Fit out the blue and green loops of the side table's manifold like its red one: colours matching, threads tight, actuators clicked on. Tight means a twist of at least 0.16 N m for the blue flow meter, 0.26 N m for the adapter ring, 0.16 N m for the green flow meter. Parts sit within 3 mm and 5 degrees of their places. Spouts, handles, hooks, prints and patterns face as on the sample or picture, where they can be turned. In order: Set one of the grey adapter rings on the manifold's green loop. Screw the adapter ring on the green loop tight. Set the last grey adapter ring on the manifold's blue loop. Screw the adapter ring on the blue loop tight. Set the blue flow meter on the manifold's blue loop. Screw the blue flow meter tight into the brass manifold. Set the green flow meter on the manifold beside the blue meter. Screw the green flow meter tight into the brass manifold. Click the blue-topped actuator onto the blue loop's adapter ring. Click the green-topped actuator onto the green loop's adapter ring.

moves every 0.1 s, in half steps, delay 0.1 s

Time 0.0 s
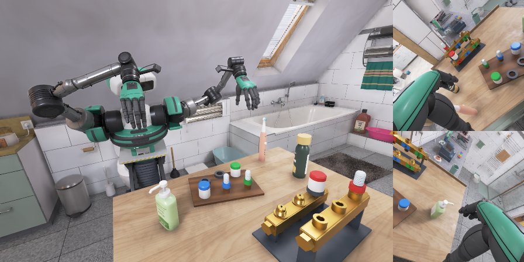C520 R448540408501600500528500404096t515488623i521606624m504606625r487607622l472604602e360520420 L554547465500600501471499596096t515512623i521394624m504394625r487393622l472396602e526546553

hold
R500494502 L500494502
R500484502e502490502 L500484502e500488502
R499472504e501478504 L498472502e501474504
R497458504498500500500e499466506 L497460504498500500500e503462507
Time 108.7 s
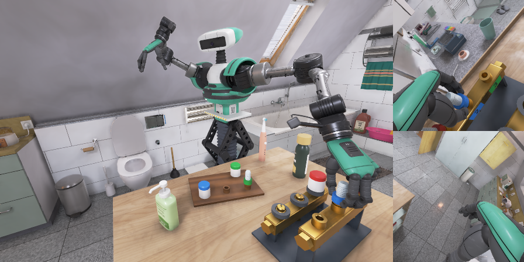C520 R447497491500600500410500455096t515488623i521606624m504606625r487607622l472604602e451479580 L581579341500600501498499600026t516474624i524433625m506433625r490459557l479460552e611509440

L500498498498574500500
L502498498498574500500
L502500498498574500500t499493499i499503500m500504499r500499499
L502500498498576502500t500498500i500501500m500501500r501500500
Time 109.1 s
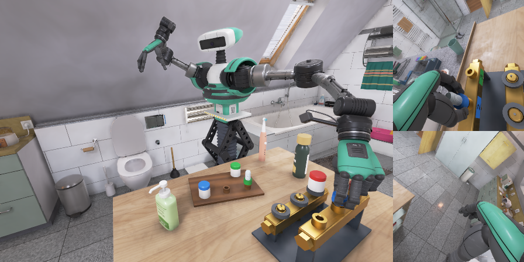C520 R447497491500600499410500455096t515488623i521606624m504606625r487607622l472604602e451479580 L581579341501600501550499587026t516474624i524433625m506433625r490458556l478459552e612514441

L500500498498572502500t500501500i500499500m500499500
L498498498498546500500t500502500m500499500r500501500
L498498500500518500500t500502500i500498500m500498500
Lt500502500i500497500m500497500
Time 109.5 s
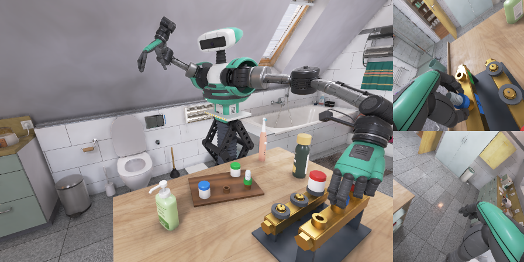C520 R447497490500600500410500455096t515488623i521606624m504606625r487607622l472604602e451479580 L581579340500600500580500560029t517476625i524432625m506432626r490459556l478459551e605519435

Lt500503500m500497500
Lt499502500m500497500r500500502l500501501
Lr500500504l500500503
L500500500500484500500r500499505l500501503
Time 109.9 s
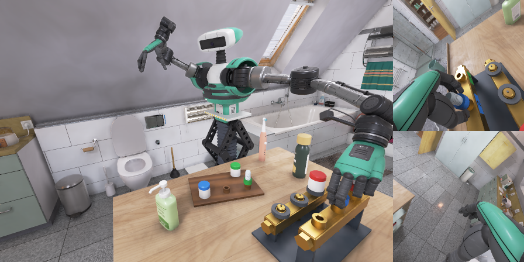C520 R447497491500600500410500455096t515488623i521606624m504606625r487607622l472604602e451479580 L581579341500600500580500559035t516478625i524429625m506429626r490459557l478459552e604519435

L500500500500454500500r500501506l501502504
L502498500500432500500t499500500i500499500r500501504l501502505e545484534
L502496502500426500500r500501503
L498496500500426502500r500500502
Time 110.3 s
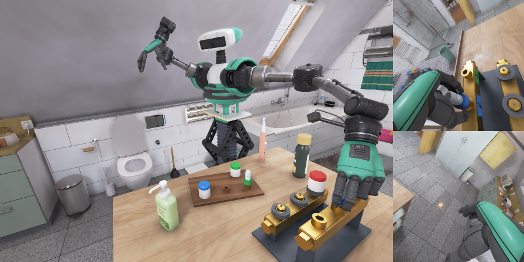C520 R447497490500600500410500455096t515488623i521606624m504606625r487607622l472604602e451479580 L581579341501600500555499584036t515479625i524428625m506428626r490460564l479461558e610517439

L496498499500426502500r500500502l500500501
L496500499500426502500l500500501
L498500500500424502500
L500500498502414502500
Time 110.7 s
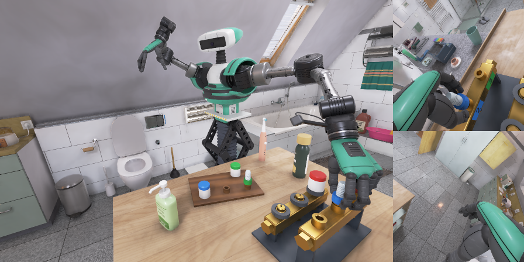C520 R447497490500600500410500455096t515488623i521606624m504606625r487607622l472604602e451479580 L581579341500600500504500600036t515479625i524428625m506428626r490460566l479461559e612509441

L500500500502402500500
L500500500500394500500
L502500498500390500500
L500500498502390500500
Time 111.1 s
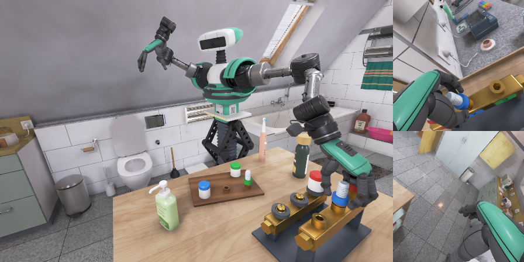C520 R447497491500600500410500455096t515488623i521606624m504606625r487607622l472604602e451479580 L581579340499600499438500579036t515479625i524428625m506428626r490460566l479461560e605509436

L500500500502390500500
L500500502502400498500
L500500502502414498500t500498500i500502500m500502500
L499502504502442500500t500494500i500505500m500506500
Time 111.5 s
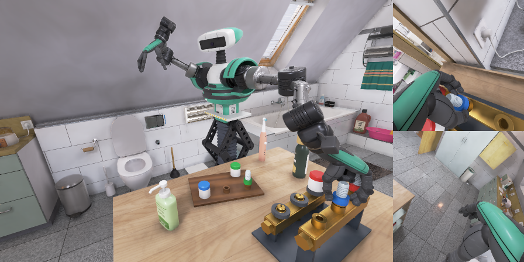C520 R447497490500600500410500455096t515488623i521606624m504606625r487607622l472604602e451479580 L581578340500600499401501516036t515479625i524428625m506428626r490460566l479461560e587518426

Lt500494500i500505500
Lt500494500i500506500m500506500
L502498502t500500499i500506500m500501500
Lt500500499i500503500m500501499
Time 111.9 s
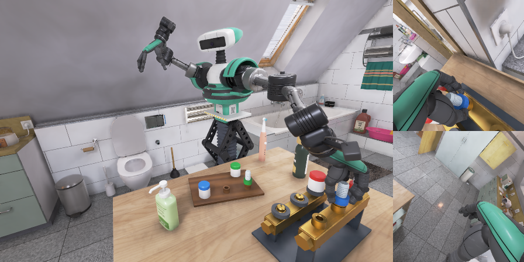C520 R447497490500600500410500455096t515488623i521606624m504606625r487607622l472604602e451479580 L581578340500600499400500498027t515475625i524434626m506433626r490460566l479461560e577522423

Lt500492498i499502499m500504498
Lt500487498i499503499m500506498r500500497l501500498
Lt500488498i499502499m500505499
L500498500500520500500t500490498i499503499r500500497l501500497
L502498500500552500500i499504499r500500497l501500497
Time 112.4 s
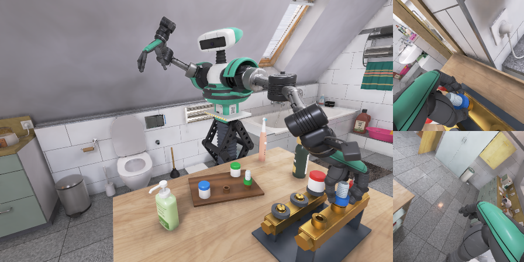C520 R447497490500600500410500455096t515488623i521606624m504606625r487607622l472604602e451479580 L581578340500600500400500498026t516474625i524434626m506433626r490460564l479461558e577522423

L502500500500580500500m500506498r500500497
L502500502500598500500t500490498i500505499r500500497l500500498e603450542
L502500502500606500500i500504499r500500497l500500498
L500500502500608502500l500500498
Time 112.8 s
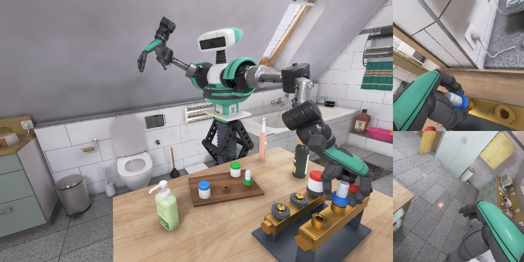C520 R447497491500600500410500455096t515488623i521606624m504606625r487607622l472604602e451479580 L581579340501600500412501548026t515474625i523434626m506433626r490460561l480461555e594515429

L500498500500610502500r500499498l500499498
L500498500500610502500
L500498500498600500500e539496533
L500498500496586499500r499499499l500499499
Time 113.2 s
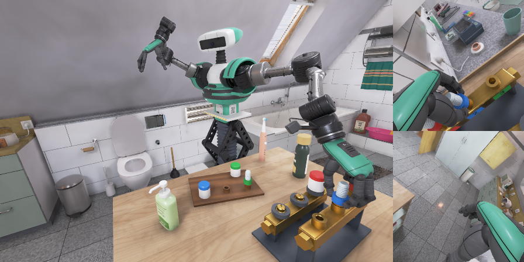C520 R447497490500600500410500455096t515488623i521606624m504606625r487607622l472604602e451479580 L581579340500600501472499596026t516474625i524434626m506433626r491460558l479460553e608507438

L502498500498576502500
L502498498498574502500
L502500498498574500500t499490498r500499499l500499499
L502500498498574500500t499492498m500505498
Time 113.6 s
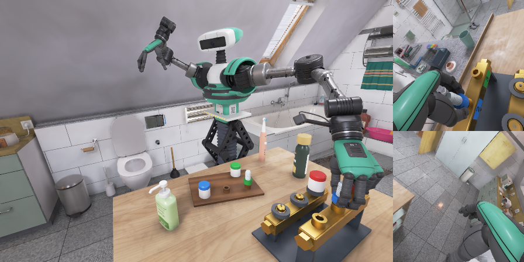C520 R447497490500600500410500455096t515488623i521606624m504606625r487607622l472604602e451479580 L581579341500600501530499595026t516474625i524434626m506433626r490459557l478459552e612511441

L502500498500576500500t499497499i500501499m500502499
L500500498500574500500t500501500i500499500m500499500r500501501l500501501
L500498498498550500500t500501500i500499500m500499500
Lt500502500i500498500m500498500
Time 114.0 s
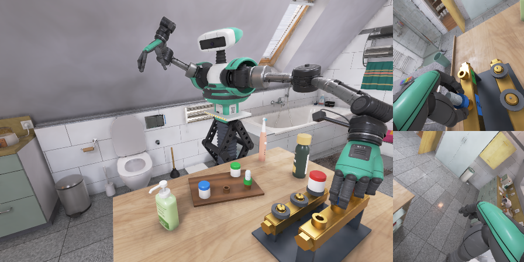C520 R447497491500600499410500455096t515488623i521606624m504606625r487607622l472604602e451479580 L581580341500600501575499566027t516475625i524433625m507432626r490458557l478459551e606518436

Lt499502500i500497500m500497500
Lt499504500i500496500m500496500r500500501
Lt499503500r500500502l501500502
L498500500500498500500t499501500r500499505l501501505
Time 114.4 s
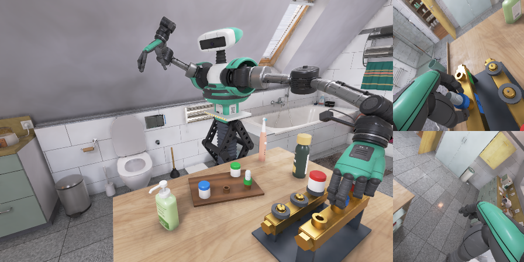C520 R447497490500600500410500455096t515488623i521606624m504606625r487607622l472604602e451479580 L581579341500600500580500560033t516478625i524430625m507429626r490459558l478460552e604519435

L500502500502472500500r500500504
L502500500502444500500l500500503
L502496502500428500500m500501500r500500502l500500502
L500496502498426502500r500500502l500500502
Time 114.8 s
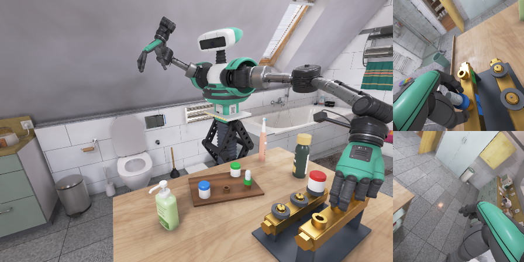C520 R447497490500600500410500455096t515488623i521606624m504606625r487607622l472604602e451479580 L581580340501600501567499575036t515479625i524428626m507427626r490459562l479461557e608517438

L498496502498426502500r500500502e512458512
L496498499500426502500r500500502
L496500497502426502500l501500501
L498502498502422502500
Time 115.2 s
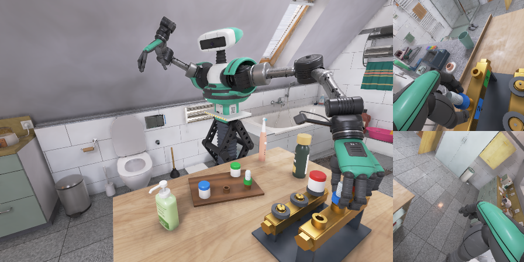C520 R447497491500600500410500455096t515488623i521606624m504606625r487607622l472604602e451479580 L581579341501600500519500598036t515479625i524428626m507428626r490459565l478461559e612509441

L500502500502410500500r500501501
L502500500500398500500
L500500500500392500500
L500500500500390500500
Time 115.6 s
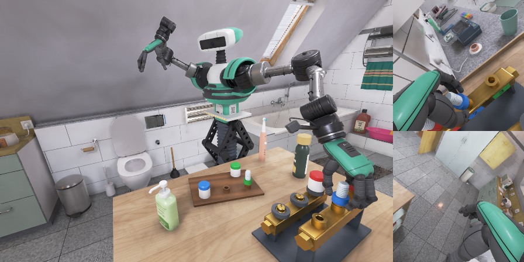C520 R447497490500600500410500456096t515488623i521606624m504606625r487607622l472604602e451479580 L581579340500600500457500590036t515479625i524428626m507428626r490460566l479461560e606506437

L500500500502390500500
L500500498502392500500
L500500500502404500500
L499502504502424500500t500495500i499504500m500504500
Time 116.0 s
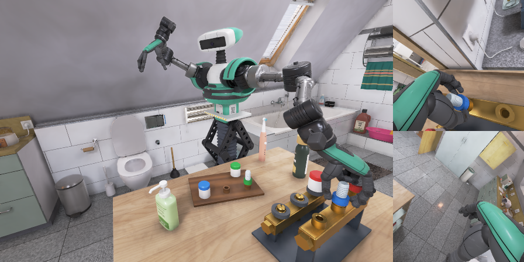C520 R447497490500600500410500455096t515488623i521606624m504606625r487607622l472604602e451479580 L581578340500600499406500533036t515479625i524428626m507428626r490460566l479461560e590516427

L499502506502456500500t500494500i499506500m500506500
Lt500494500i500506500m500506500
Lt500499500i500506500
L502498502t500496499i500502500m500503499
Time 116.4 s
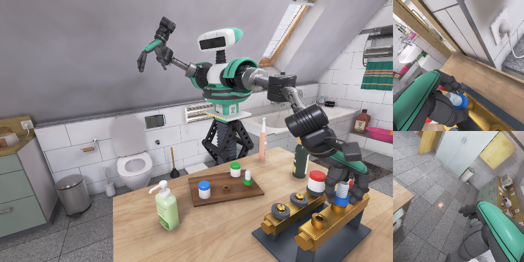C520 R447497490500600500410500455096t515488623i521606624m504606625r487607622l472604602e451479580 L581579340500600499400500497028t515475625i524432626m507432626r490460566l479461560e577523423

Lt500491498i499503499m500504498r500499498l500500499
L500500500500506500500t500488497m500505498r500500497l500500497
L500498500500532500500i499504498
L500498500500562500500t500489497r500500497
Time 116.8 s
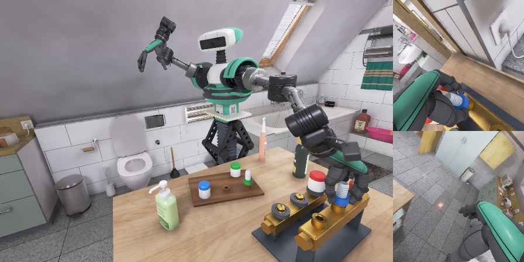C520 R447497490500600500410500455096t515488623i521606624m504606625r487607622l472604602e451479580 L581579340500600500400500499027t516475625i524433626m507433626r490460565l479461558e578523423

L502498500500588500500i500505499m499506498r500500497l501500498
L502498502500602500500r500500497l501499498e598444545
L502498502500606500500
L500500502500608502500r500500497l500500498
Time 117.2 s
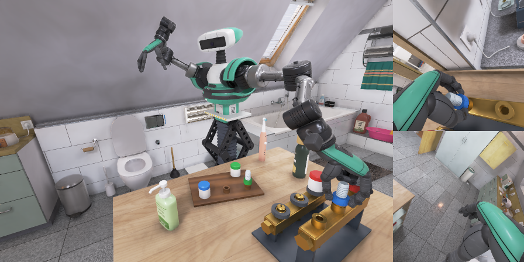C520 R447497491500600500410500455096t515488623i521606624m504606625r487607622l472604602e451479580 L581579340501600500416501554026t516475624i524434625m506434626r490460561l479460555e596513429

L500498500500608502500
L500496500498604502500t499489498r500499497l500500498
L500496500498594502500
L500496498496576501500
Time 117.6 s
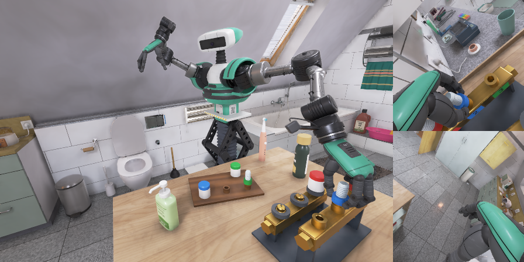C520 R447497490500600500410500455096t515488623i521606624m504606625r487607622l472604602e451479580 L581579340500600501477499597025t518474624i524434626m505434626r491460558l479460553e608506439

L498496498496544501500t495491498i499506499r499499499l500499499
hold
hold
Lt493490498i499504499m501504499r500499499l500499499
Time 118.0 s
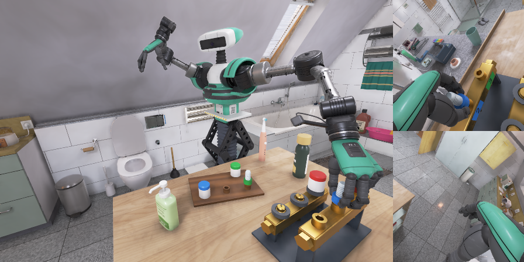C520 R447497490500600500410500455096t515488623i521606624m504606625r487607622l472604602e451479580 L581579340500600500512500599025t519474625i524434626m505434625r490459557l479459552e611506441

hold
hold
Lt495483495i499506498m500507497r500499500
Lt495480494i499508498m500509497
L502500500500510498500
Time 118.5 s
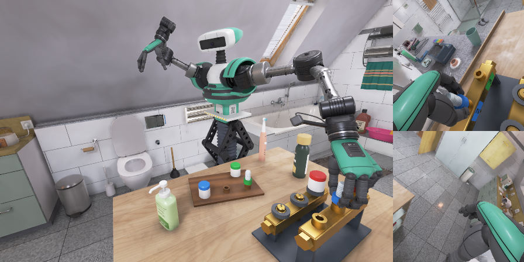C520 R447497491500600500410500456096t515488623i521606624m504606625r487607622l472604602e451479580 L581579340500600499512501599025t517474625i523435625m506434626r490458556l478458551e611506441

L504498501500526498500
L504500501500538500500
L504500499500542500500
L502498498500532500500
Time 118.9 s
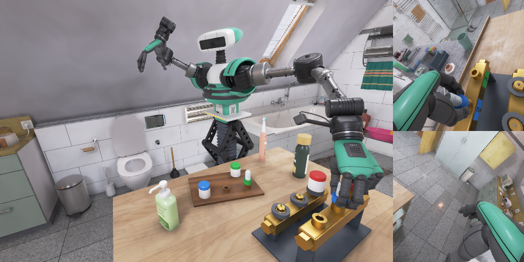C520 R447497490500600500410500455096t515488623i521606624m504606625r487607622l472604602e451479580 L581579341500600500531500595024t518473625i523435626m506434626r490457556l478458551e612509441

Lt492481494i499508497
hold
hold
Lt490481494
Lt491476491i499509497m500510495
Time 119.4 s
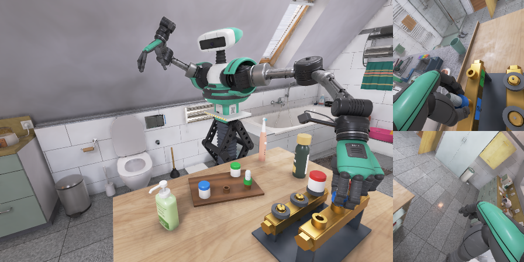C520 R447497491500600500410500455096t515488623i521606624m504606625r487607622l472604602e451479580 L580579341500600500540500592024t519473625i523436625m506435626r490457556l478458551e612511441

L504498499500504500500t490474490m500511495
L504498499500518500500
L504498499498532500500t490475491
L504498499498540500500
L502498498500540498500t487476491
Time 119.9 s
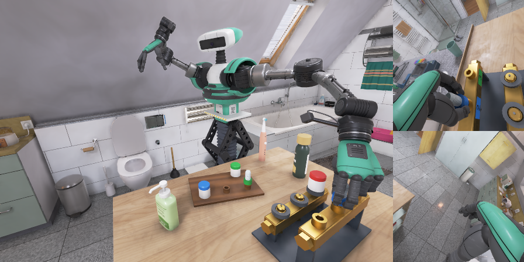C520 R447497491500600499410500455096t515488623i521606624m504606625r487607622l472604602e451479580 L580579341500600500550500587022t521472624i524436625m505435625r490457556l478458551e611513440

L502498498500526500500
hold
hold
hold
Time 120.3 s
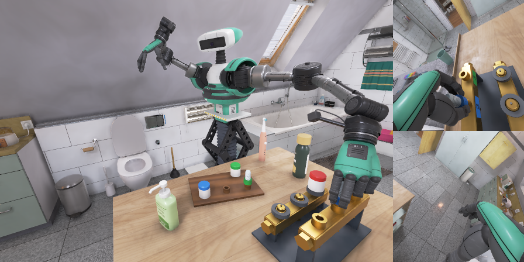C520 R447497491500600499410500456096t515488623i521606624m504606625r487607622l472604602e451479580 L580579341499600500565500576021t521472624i523437624m506434625r490457556l478458551e610516439

Lt495483495i499505499m500509497
Lt496494499i500502500m500503499
L507498495500502498500t500501500i500499500m500499500
Lt499501500i500499500m500499500
L507500497t498502500i500498500m500498500
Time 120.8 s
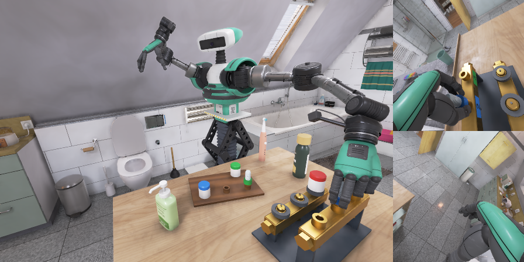C520 R447497491500600499410500455096t515488623i521606624m504606625r487607622l472604602e451479580 L580579341500600500565500576024t523473625i524436625m506433626r490457556l478458551e609516439

Lt498502500i500498500m500498500
Lt497504500i499496500m500496500r500501501l500501501
Lt495504500i499495500r500501504l500500503
Lt495503500i499494500l500501504
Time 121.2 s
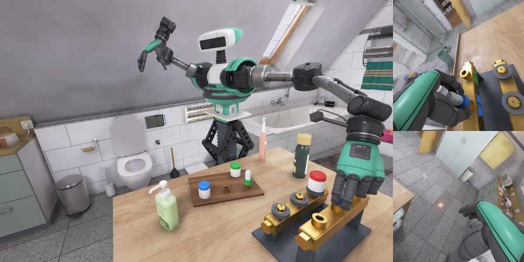C520 R447497490500600500410500455096t515488623i521606624m504606625r487607622l472604602e451479580 L581579340500600500565500576031t521477625i524431625m506430626r490458557l478459552e609516438

Li500497500r500501507l501503504
Lt498500499l501502505
Li501501501r500501505
Lt499500500l500500502
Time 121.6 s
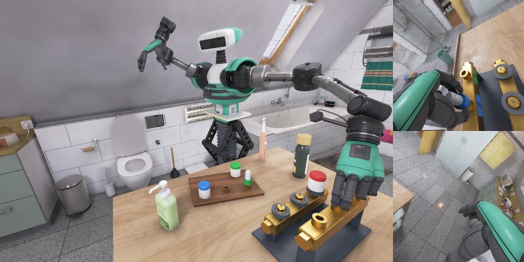C520 R447497490500600500410500455096t515488623i521606624m504606625r487607622l472604602e451479580 L581579341500600500565500576036t516478624i523427625m506428626r490459564l479461557e609516438

Lt499500500i500501500l500500502
L500500500500496500500
L500500500500476500500
L502498500500454500500
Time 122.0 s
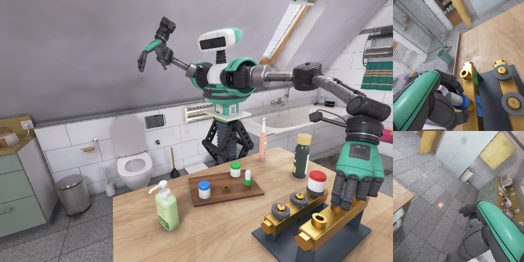C520 R447497490500600500410500455096t515488623i521606624m504606625r487607622l472604602e451479580 L581580340500600500563500578035t515478624i524429625m506428626r490460566l478461560e609516438

L500496502500440500500
L498498502500432502500
L498500502500426502500e494460499
L498500500500426502500
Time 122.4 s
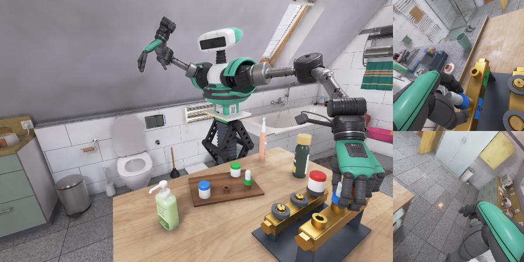C520 R447497491500600500410500455096t515488623i521606624m504606625r487607622l472604602e451479580 L581579341500600500523500597035t515478624i524429625m506428626r490460566l478461560e611508441

L498498498500430502500
L500500498500436500500m500501499
L500500498500454500500t500496500i500505500m500506499
L500498500500478500500m500505500
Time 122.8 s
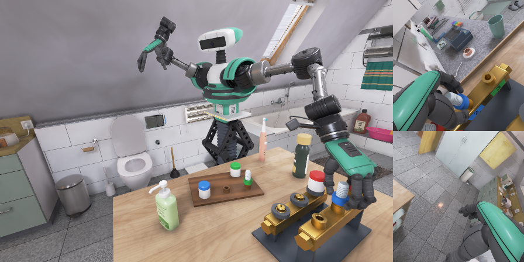C520 R447497490500600500410500456096t515488623i521606624m504606625r487607622l472604602e451479580 L581579340500600500475501597035t515478624i524429625m506429625r490460566l478461560e608504439

Lt500496500i500505500m500504500
L502500500t500501500i500505500
L502500500i500505500m501500500
Lt500492499i500503499m500503499l500500499
